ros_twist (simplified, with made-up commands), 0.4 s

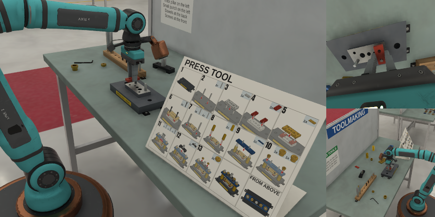R 427 -163 947, 0 0 -100, 40 92 0, 23. Base. Camera -460 -871 1418, 74 47 -48, 54 -84 3

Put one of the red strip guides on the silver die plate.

twist: {linear: {x: 0.000, y: 0.000, z: -0.024}, angular: {x: 0.00, y: 0.00, z: 0.00}}
gripper: {position: 0.013}
cmd_vel: {linear: {x: 0.000, y: 0.000}, angular: {z: 0.000}}
